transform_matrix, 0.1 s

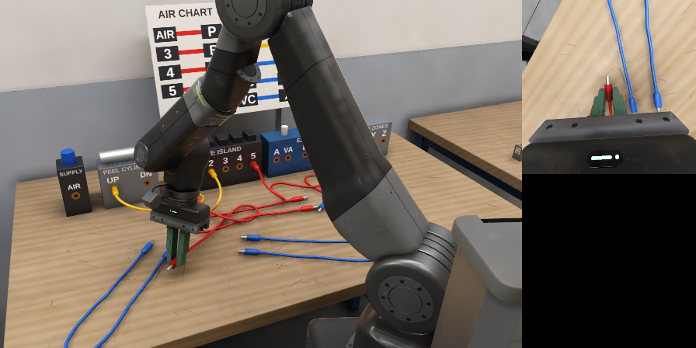R 328 376 37, -22 12 -97, 49 87 0, 13. Base. Camera -433 259 642, 88 -6 -48, -6 -100 2
matrix: -0.844 0.488 -0.222 0.328 0.472 0.873 0.122 0.376 0.253 -0.002 -0.967 0.037; gripper: 0.013
base: 0.000 0.000 0.000

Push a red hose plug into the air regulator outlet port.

matrix: -0.693 0.697 -0.184 0.332 0.675 0.717 0.174 0.382 0.253 -0.003 -0.967 0.082; gripper: 0.000
